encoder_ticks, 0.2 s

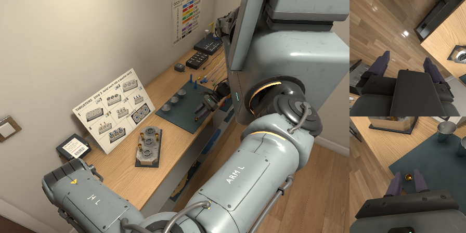R joints 11 70 -116 109 57 -6 -138, 164 -297 66, 65 37 -66, 50 -87 0, 34. L joints 106 54 -127 98 -65 6 132, 480 374 269, 0 0 -100, 0 -100 0, 94. Torso joints 767. Base. Camera 249 529 951, 5 -67 -74, -100 -7 0
2174,2840,733,3285,2692,1979,482,34,3252,2666,605,3161,1306,2116,3547,94,767,0,0,2048

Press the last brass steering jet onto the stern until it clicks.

2173,2838,734,3281,2692,1978,484,34,3252,2666,605,3161,1307,2116,3548,94,767,0,0,2048
